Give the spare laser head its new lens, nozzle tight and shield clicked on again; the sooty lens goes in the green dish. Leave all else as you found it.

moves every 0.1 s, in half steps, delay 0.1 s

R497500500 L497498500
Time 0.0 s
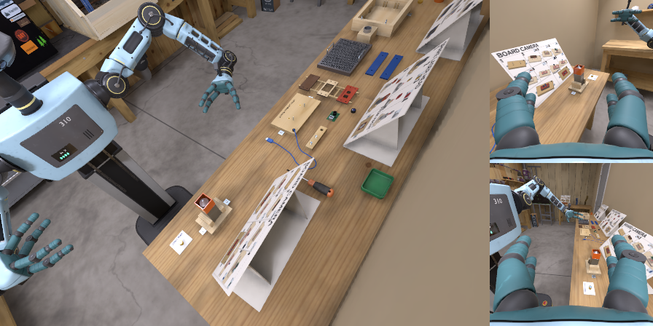C556 R354625293556507583583495444112t519434631i519566631m481566631r481434631e273663286 L448650416491512401401507510111t519566631i519434631m481434631r481566631e393596479

L494500499499502498500
L488504495498506491500
L473514486495516478500e504524507
L454524473489528462500e505538512
L436534460484542443500e510556512
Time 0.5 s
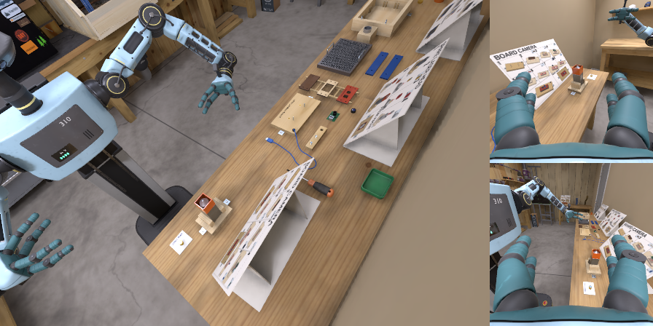C556 R354625293556507583583495444112t519434631i519566631m481566631r481434631e273663286 L446651415488511401402511514111t519566631i519434631m481434631r481566631e394597480

L417542444476554427500e518574509
L400548429465568407500e524584501
L389550415451580390500e535596489
L381552406435594374500e546598470
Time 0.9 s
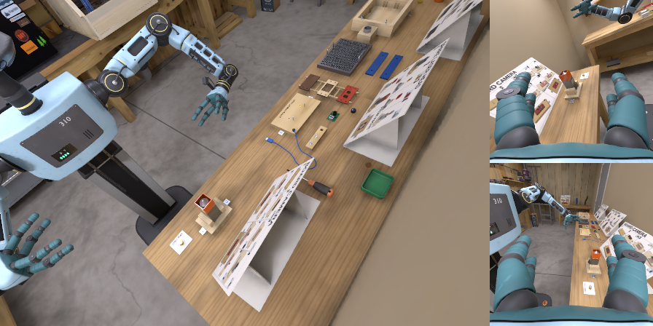C556 R354625293556507583583495444112t519434631i519566631m481566631r481434631e273663286 L433658406464508407421550535111t519566631i519434631m481434631r481566631e396608481

L383552399420606361500e559600449
L391550396406620352500e569588423
L409544396395632348500e574568401
L436536394387646347500e577538380
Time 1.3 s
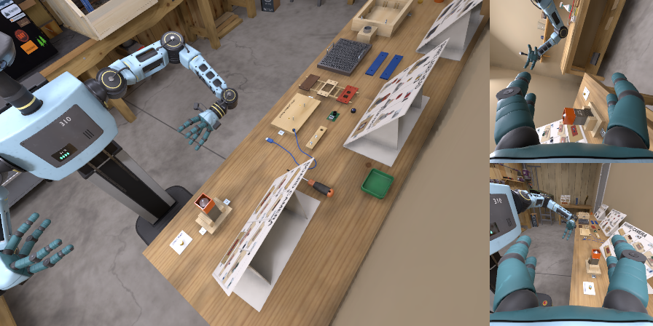C556 R354625293556507583583495444112t519434631i519566631m481566631r481434631e273663286 L413667391425518436504597524111t519566631i519434631m481434631r481566631e405625474

L468526395387658350500e574510367
R496498501 L503510391395668353500e566482357
L537496384409670355500e554456357
L564484380426660359500e538444370
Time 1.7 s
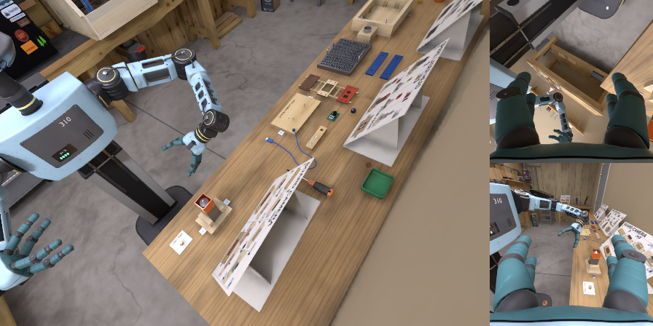C556 R354625293556507583583495444112t519434631i519566631m481566631r481434631e273663286 L405674374425564483556548433111t519566631i519434631m481434631r481566631e417629453

L580476377443642368500e523444390
L584466382456618381500e512452410
L575456389466600393500e504460427
L561450401473582408500e500464443
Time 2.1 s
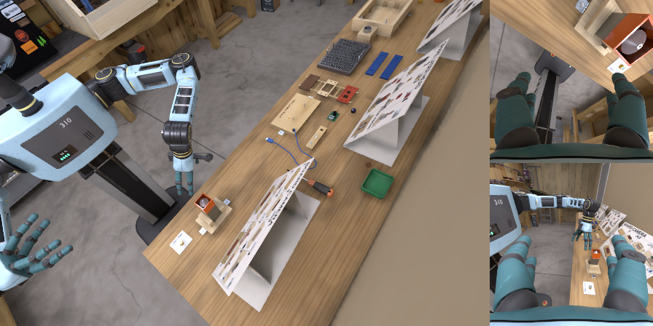C556 R354625293556507583583495444112t519434631i519566631m481566631r481434631e273664286 L419672353484599494490492401111t519566631i519434631m481434631r481566631e422620433

L544450415480566426500e498474457
L529456435486550442500
L517468458491534461500
L508482478495518478500
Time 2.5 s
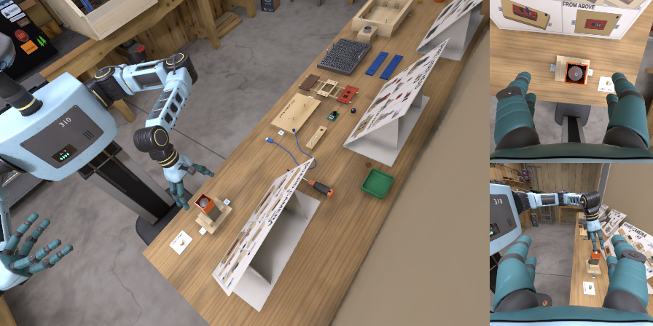C556 R354625293556507583583495444112t519434631i519566631m481566631r481434631e272663286 L429664337525595480446497416111t519566631i519434631m481434631r481566631e422615425

hold
hold
hold
hold
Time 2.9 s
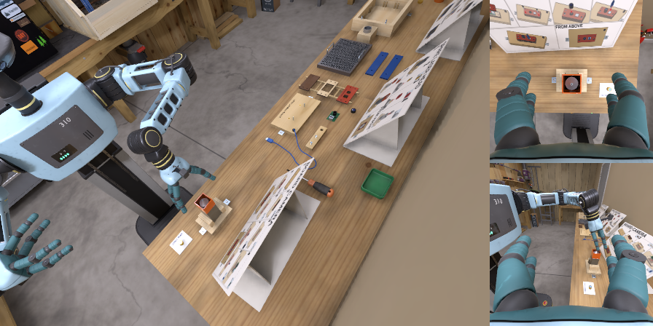C556 R354625293556507583583495444112t519434631i519566631m481566631r481434631e272663286 L430661334532591476439501421111t519566631i519434631m481434631r481566631e422614423

hold
L498500504
hold
L499500506
hold
L498498504
hold
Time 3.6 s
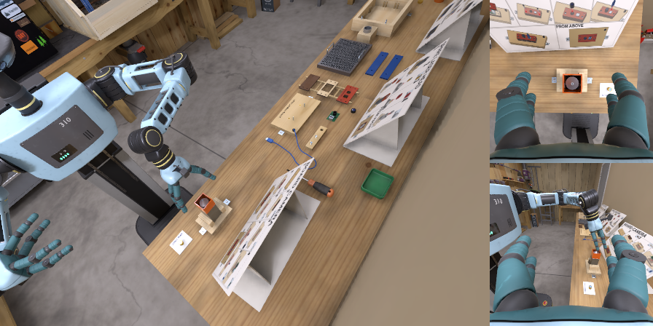C556 R354625293556507583583495444112t519434631i519566631m481566631r481434631e272663286 L430661334532591475439500421111t519566631i519434631m481434631r481566631e422614424

hold
L497520500t500498500i500502500m500502500r500498500
L499542498t500488500i500512500m500512500r500488500
L499564498497502500500t500488500i500512500m500512500r500488500
L499572498t500489500i500511500m500511500r500489500
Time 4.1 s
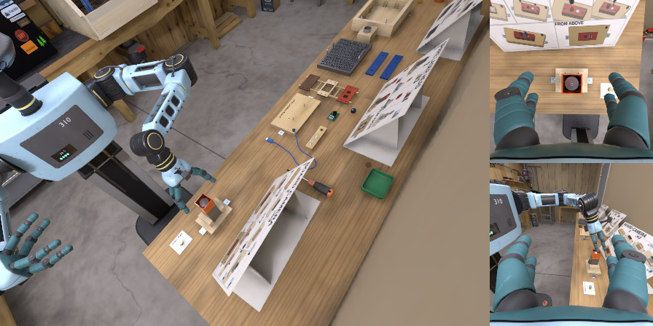C556 R354625293556507583583495444112t519434631i519566631m481566631r481434631e272663286 L430665334532591475439500421101t519558632i519441632m481441632r481559632e422615424

L497572503t500489500i500511500m500511500r500489500
L497564503t500489500i500511500m500511500r500489500
L497554503t500491500i500510500m500510500r500490500
L498546501500500500500t500492500i500513500m500513500r500487500
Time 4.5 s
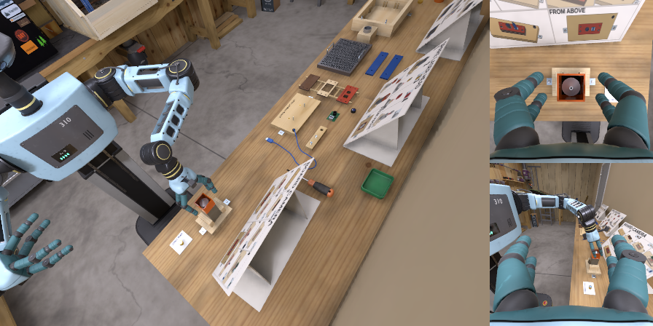C556 R354625293556507583583495444112t519434631i519566631m481566631r481434631e272663286 L430677334532591474438500421074t519544631i519454632m481454632r481546632e422620424

L498530501t500498500i500503500m500503500r500497500
Lt500489498i500516498m500516498r500484498
Lt500501500i500498500m500498500r500502500
Lt500503500i500496500m500496500r500504500
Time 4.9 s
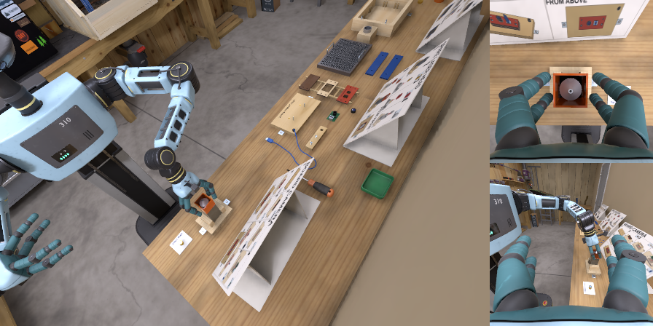C556 R354625293556507583583495444112t519434631i519566631m481566631r481434631e272663286 L430682334532591474438500421053t519535631i519466631m481466631r481534631e422623423

hold
hold
Lt500495500i500504500m500504500r500496500
Lt500495500
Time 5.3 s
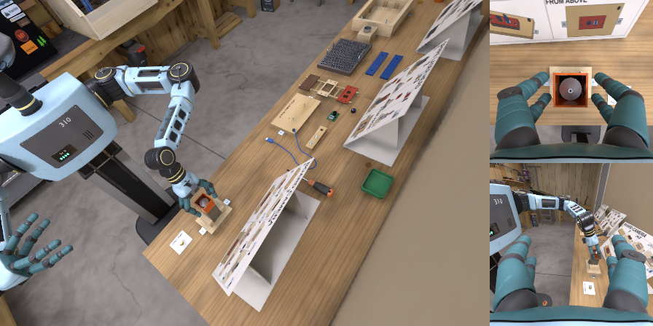C556 R354625293556507583583495444112t519434631i519566631m481566631r481434631e272663286 L430682334532591474438500421064t519540631i519459631m481460631r481540631e422623423

Lt500495500
Lt500495500i500505500m500505500r500495500
Lt500495500i500505500m500505500r500495500
Lt500495500i500505500m500505500r500495500
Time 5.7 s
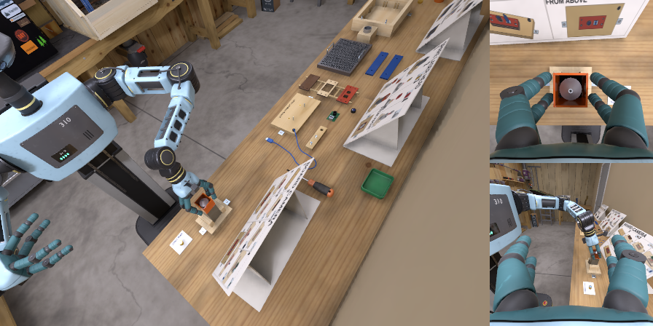C556 R354625293556507583583495444112t519434631i519566631m481566631r481434631e272663286 L430682334532591474438500421052t519533631i519465631m481465631r481535631e422623423

Lt500495500i500505500m500505500r500495500
Lt500495500i500505500m500505500r500495500
Lt500495500i500506500m500506500r500494500
Lt500500499i500500499m500500499r500494500
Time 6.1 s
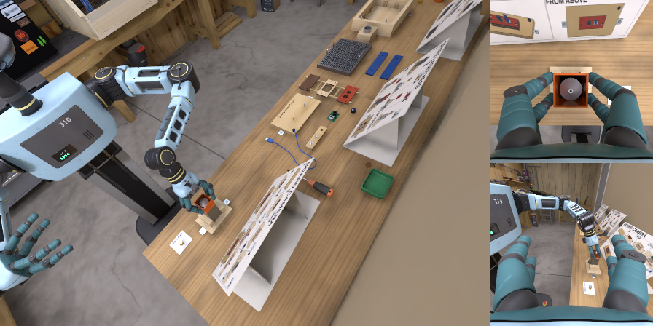C556 R354625293556507583583495444112t519434631i519566631m481566631r481434631e272663286 L430682334532591474438500421042t519528631i519469632m481469632r481529632e422623423

L500486503t500496499i500507499m500507499r500494499
L500466503t500489497i500518495m500518495r500484495
L500446503t500482495i500528491m500528491r500474491
L499438506t500481494i500530489m500530489r500472489
L510446518500498500500i500529490m500529490
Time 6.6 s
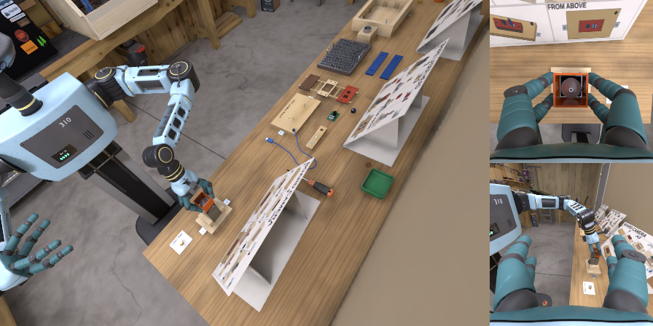C556 R354625293556507583583495444112t519434631i519566631m481566631r481434631e272663286 L430678334532591474438500421040t519527631i519471631m481471631r481527631e422621424

L527458540
L546478566500496500500
L561500587500496500500
L567524597500494500500e493506589
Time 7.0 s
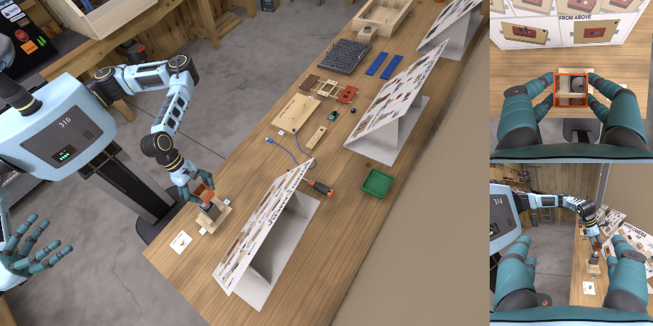C556 R354625293556507583583495444112t519434631i519566631m481566631r481434631e272663286 L433671339533591475439500421039t519527630i519471631m481471631r481527631e422619430

L567546597500494500500e488510583
L562566588500494500500
L554586578502494499500
L545600564502494499500
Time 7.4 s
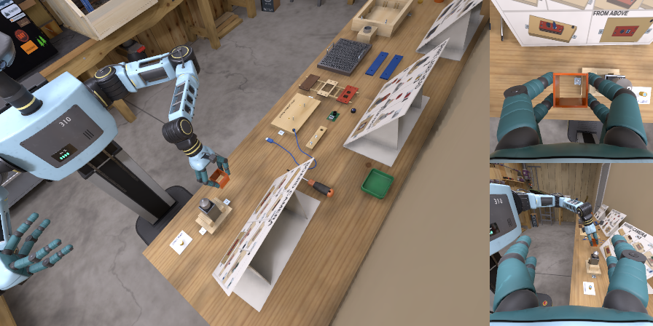C556 R354625293556507583583495444112t519434631i519566631m481566631r481434631e272663286 L445677355533591475442499419039t519527630i519471631m481471631r481527631e420620444

L533612550502494499500
L522614536500494500500
L512610524500494500500
L506590513
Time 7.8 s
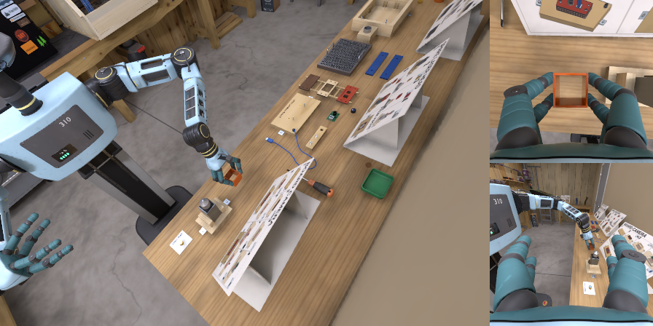C556 R354625293556507583583495444112t519434631i519566631m481566631r481434631e272663286 L452695364534591477445500417039t519527630i519471631m481471631r481527631e419626449

L499564506
L498538501
L497518500
hold
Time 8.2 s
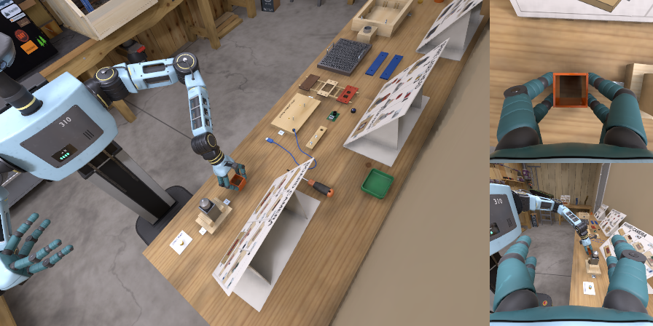C556 R354625293556507583583495444112t519434631i519566631m481566631r481434631e272663286 L453708365534591478446500416039t519527630i519471631m481471631r481527631e419630448

hold
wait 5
L499500498t500491498i500515496m500515496r500486496
Lt500501500i500501500m500500499r500499500
Lt500502500i500498500m500498500r500502500
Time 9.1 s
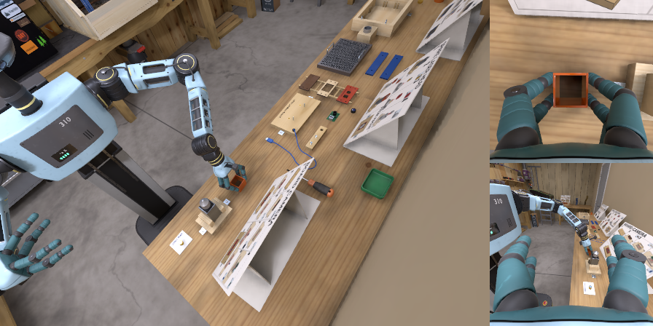C556 R354625293556507583583495444112t519434631i519566631m481566631r481434631e272663286 L453709365535591478446500416040t519527630i519470631m481470631r481527631e419630447

Lt500504500i500496500m500496500r500504500
Lt500510500i500490500m500491500r500511500
Lt500510500m500491500r500511500
Lt500506500i500495500m500495500r500507500
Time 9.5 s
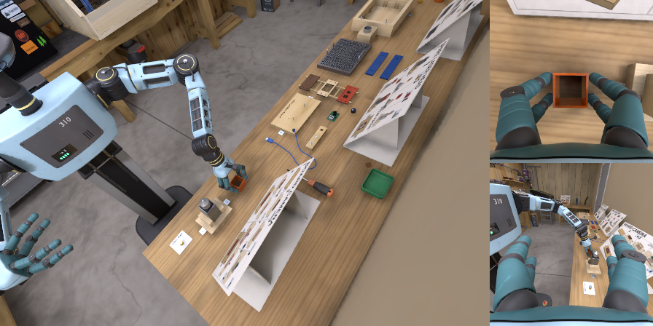C556 R354625293556507583583495444112t519434631i519566631m481566631r481434631e272663286 L453709365534591478446500416055t519535631i519464631m481464631r481535631e419630447

hold
L497486503
L497464503
L497436500509518498500
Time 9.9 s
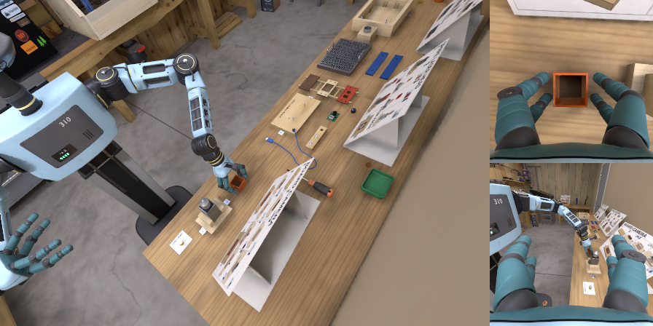C556 R354625293556507583583495444112t519434631i519566631m481566631r481434631e272663286 L453708365535591478446500416061t519538630i519461631m481461631r481539631e419630447

L496412495523550497500e504460502
L493398488536584496500
L484392477544606497500t500501501
L474396462546616499500
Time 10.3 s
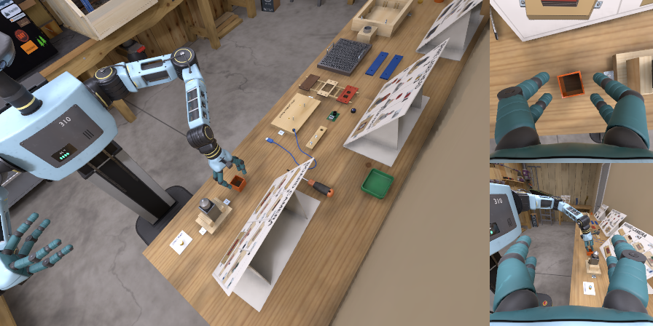C556 R354625293556507583583495444112t519434631i519566631m481566631r481434631e272663286 L452694364530593480423511437061t519539630i519461631m481461631r481539631e419625448

L462404448544620500500
L454416434541622503500
L446430425538624505500
L441446416532624507500
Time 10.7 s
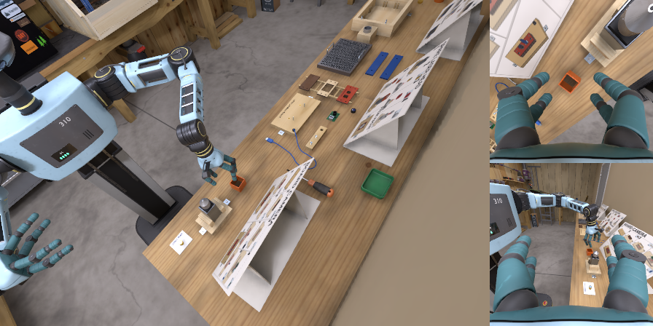C556 R354625293556507583583495444112t519434631i519566631m481566631r481434631e272663286 L446678355519597488402519504062t519540631i519461631m481461631r481539631e421619439

L438462412529624510500e498478388
L436482413525622511500e491484385
L439502416520618512500
L450522433513598513500
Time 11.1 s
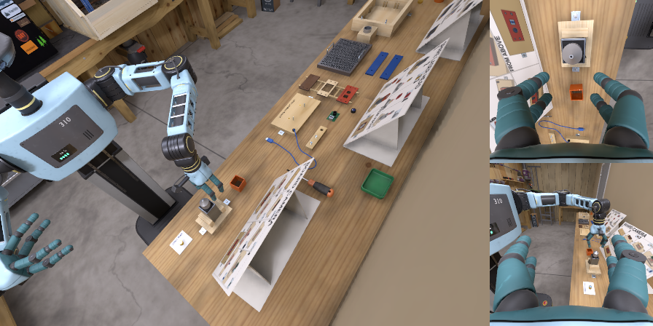C556 R354625293556507583583495444112t519434631i519566631m481566631r481434631e272663286 L436673340506600496430507571062t519539631i519461631m481461631r481539631e422615421

L467540457508568509500
L485548481504540505500
L495546497
L498534501
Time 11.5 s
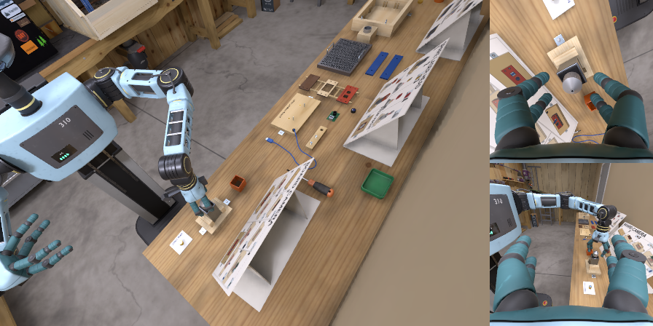C556 R354625293556507583583495444112t519434631i519566631m481566631r481434631e272663286 L430679333500600500462500592062t519539631i519461631m481461631r481539631e420617409

hold
hold
hold
hold
hold
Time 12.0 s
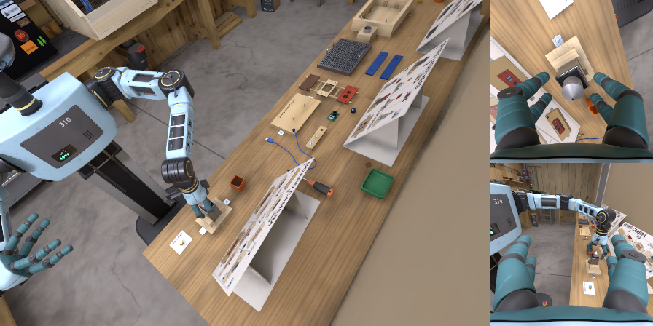C556 R354625293556507583583495444112t519434631i519566631m481566631r481434631e272663286 L430683333500600500463500593062t519539631i519461631m481461631r481539631e419619409

hold
L498498504
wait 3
Lt500495500i500505500m500505500r500495500
L500500503498498501500
Lt500495500i500505500m500505500r500495500
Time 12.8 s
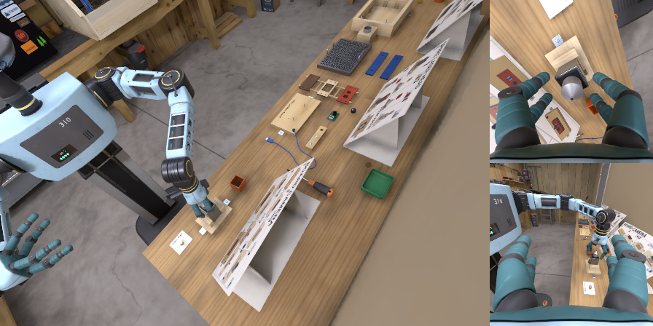C556 R354625293556507583583495444112t519434631i519566631m481566631r481434631e272663286 L430683333500600500463500593058t519537631i519463631m481463631r481537631e420619409

L500500503500496500500t500495500i500505500m500505500r500495500
Lt500495500i500505500m500505500r500495500
L500498503500496500500t500495500i500505500m500505500r500495500
Lt500494500i500505500m500505500r500495500
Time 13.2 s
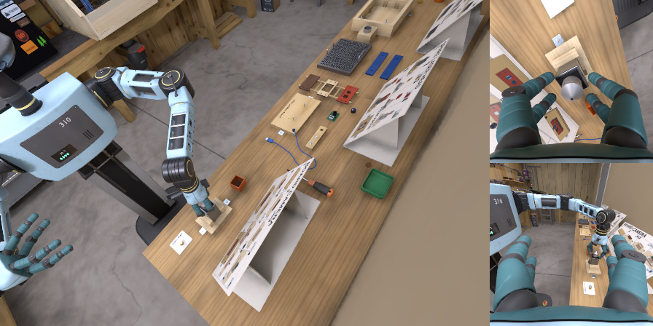C556 R354625293556507583583495444112t519434631i519566631m481566631r481434631e272663286 L430683333500600500461500592046t519531631i519468631m481469631r481531631e420619409

L500498503500496500500t500494500i500505500m500505500r500495500
L497498503500494500500t500494500i500505500m500505500r500494500
L497498503500484500500t500494500i500505500m500505500r500494500
L497498503500450500500t500494500i500505500m500505500r500494500
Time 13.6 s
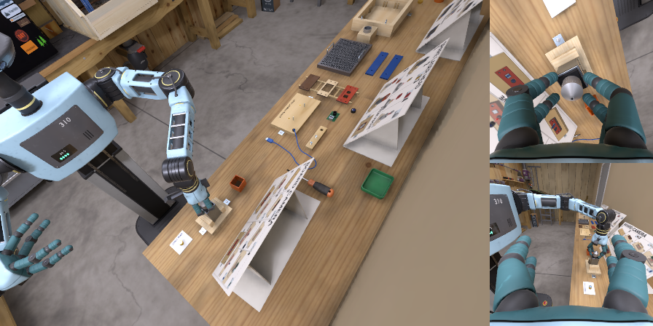C556 R354625293556507583583495444112t519434631i519566631m481566631r481434631e272663286 L430683333500600500459500591033t519524632i519474631m481474631r481525631e420619409

L500498503500410500500t500494500i500505500m500505500r500494500
L500498503500382500500t500494500i500505500m500505500r500494500
L500500503500370500500t500494500i500505500m500505500r500494500
L500500503500366500500t500494500i500505500m500505500r500494500
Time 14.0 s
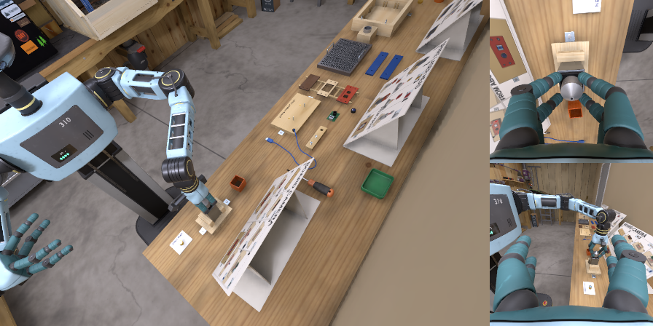C556 R354625293556507583583495444112t519434631i519566631m481566631r481434631e272663286 L430683333500600500420500559020t519516632i519480631m481480631r481518631e420619409

L500498503500364500500t500494500i500505500m500505500r500494500
L500498503500364500500t500494500i500505500m500505500r500494500
Re503500500 L500498503499364498500t500499499i500505500m500505500r500500499e499494498
L500498503499366498500i500505500m500505500
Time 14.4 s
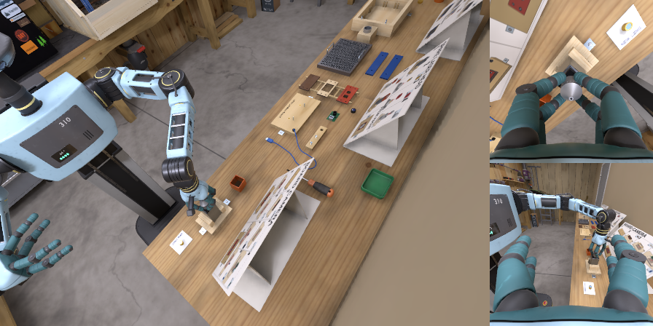C556 R354625293556507583583495444112t519434631i519566631m481566631r481434631e272663286 L430683333500600500401500485009t519511632i519485631m481485631r481512632e420620409

L500498503500366500500i500505500m500505500r500502500
L500498503500366500500i500503500m500506500
L498498501500364500500i500500499m500506499
L498498501500364500500m500507499
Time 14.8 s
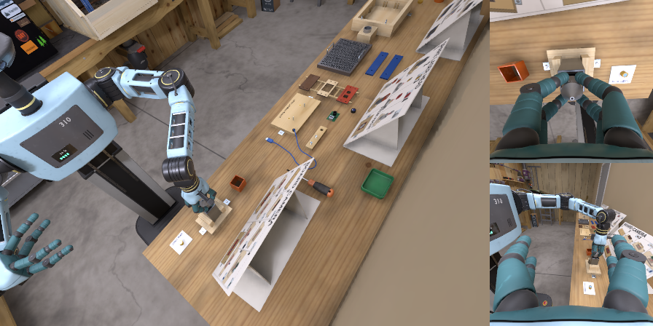C556 R354625293556507583583495444112t519434631i519566631m481566631r481434631e273663286 L431683334500600500441500419007t519512631i519489632m481488632r481514631e420619409

L498498501500364500500t500497499i500505498m500505498r500496499
L498498501500364500500t500493497i500511496m500511495r500490496
L498498501500364500500t500490495i500517493m500517491r500485493e499494498
L498498501500366500500t500489496i500517493m500518491r500484493
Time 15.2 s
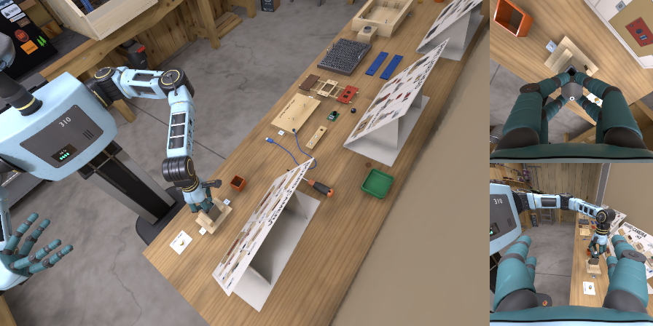C556 R354625293556507583583495444112t519434631i519566631m481566631r481434631e273663286 L430683334500600500517500401003t519511631i519491630m481490632r481512631e420619409

L500496500500366500500
L500496500500364500500
L501496502500364500500t499492496
L501496502500364500500
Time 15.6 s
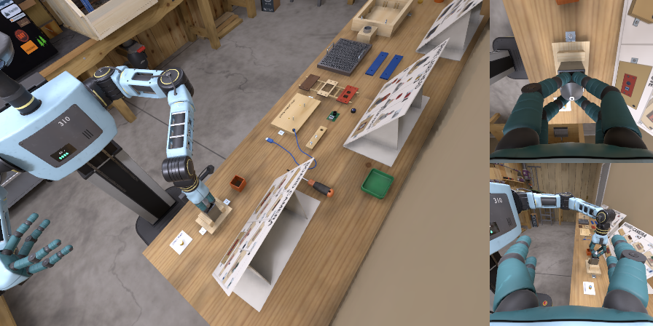C556 R354625293556507583583495444112t519434631i519566631m481566631r481434631e272663287 L430683334500600500582500442000t519508630i519492631m481491631r481511630e420618409

L501496502500364500500e498490494
L501496502500364500500
L501496502500364500500
L503494503500366500500
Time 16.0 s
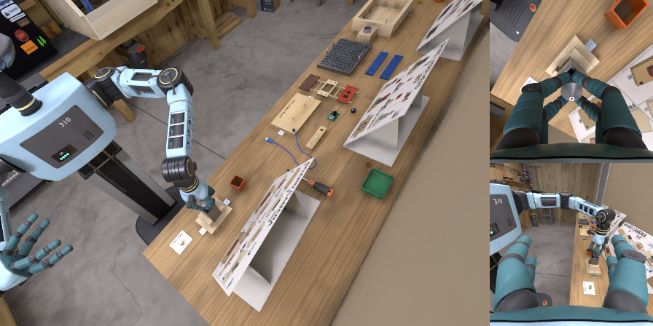C556 R354625293556507583583495444112t519434631i519566631m481566631r481434631e273664286 L430683333500600500598500518001t519509630i519492631m481491631r481511630e420617409

L503494503500366500500
L501494504500364500500
L501494504500372500500
L501494504500408500500
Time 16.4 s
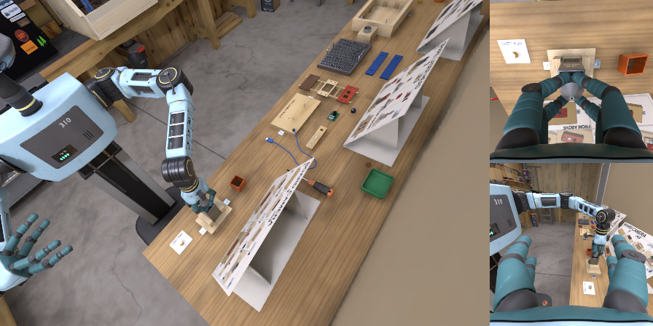C556 R354625293556507583583495444112t519434631i519566631m481566631r481434631e273664286 L430682333500600500557500582001t519509630i519492631m481491631r481511630e419616409

L501494504500450500500
hold
hold
hold
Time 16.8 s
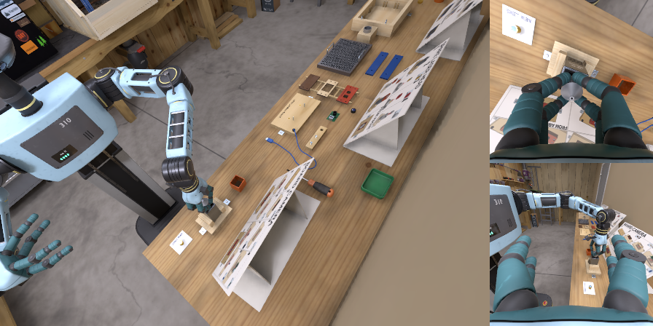C556 R354625293556507583583495444112t519434631i519566631m481566631r481434631e273664286 L430682333500600500529500596001t519509630i519492631m481491631r481511630e419616409

hold
L498498504500500500500
hold
hold
hold
L498498504
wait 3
L501496504500502500500i500514493m500516492r500487494
L501494504500504500500t499497498i500508495m500509495r500492496
L502494506499512498500t499505500i500496499m500498498r500502499
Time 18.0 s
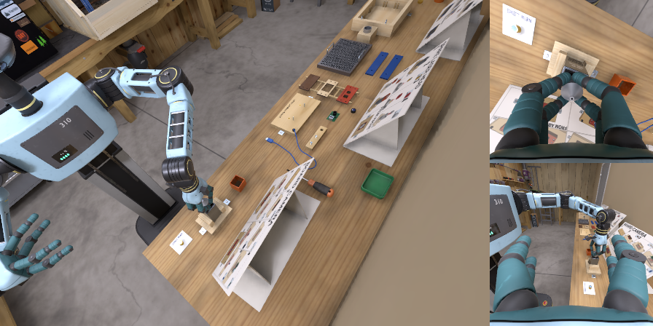C556 R354625293556507583583495444112t519434631i519566631m481566631r481434631e273664286 L430683333499600500529500596000t519509630i519492631m481491631r481511630e419616409

L501494504499526498500t499510501i500490500m500491500r500508501
L501494504499562498500t499510501i500489501m500490500r500508501
L500496503500596500500t500509501i500490501m500491501r500507501
L500500503500620500500t500503500i500495500m500495500r500503500
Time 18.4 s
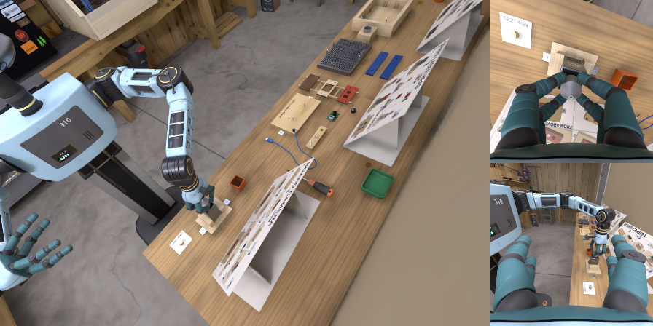C556 R354625293556507583583495444112t519434631i519566631m481566631r481434631e273664286 L430682334500600499543500590017t518517631i519484631m481484631r481517631e420616409

L498502501500630500500i500499500m500499500r500501500
L498502501500634500500t500499500i500501500
L497500503500636500500t500499500m500501500
L498498504499636498500
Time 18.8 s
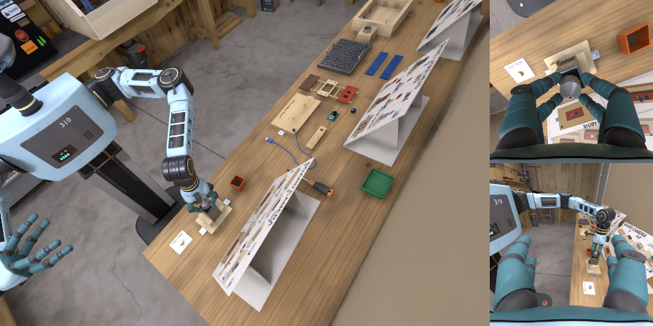C556 R354625293556507583583495444112t519434631i519566631m481566631r481434631e273664286 L431682334500600500592501539025t518521631i519479631m481480631r481520631e420617409

L498498504499634498500
L500500503499634498500
L498500501500634500500
L498500501500636500500e498498494
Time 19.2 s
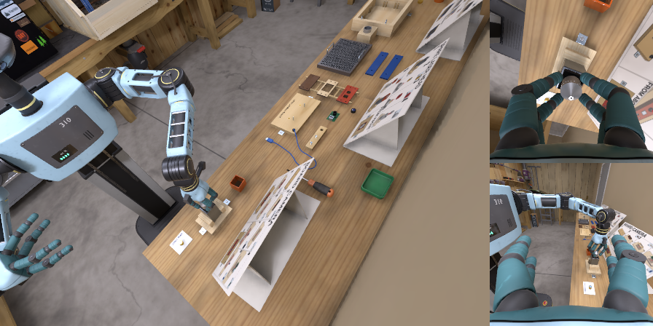C556 R354625293556507583583495444112t519434631i519566631m481566631r481434631e273664286 L430682334500600500593500462023t518520631i519480631m481480631r481520631e420618410

L498500501500636500500
L500498503499634498500
L500498503499634498500
L500498503499634498500
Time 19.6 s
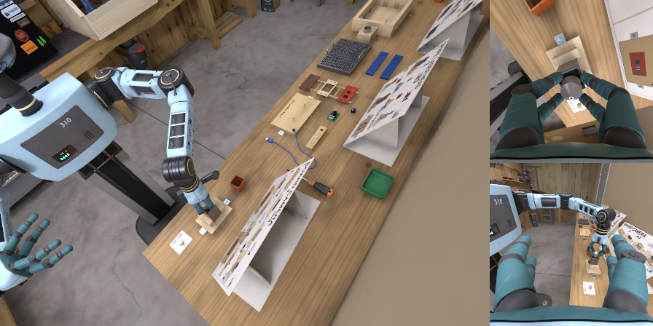C556 R354625293556507583583495444112t519434631i519566631m481566631r481434631e273664286 L430682334500600500538500408023t518520631i519480631m481480631r481520631e420618409

L498500504500636500500
L498500504500636500500
L498500501500634500500
L498500501498634501500
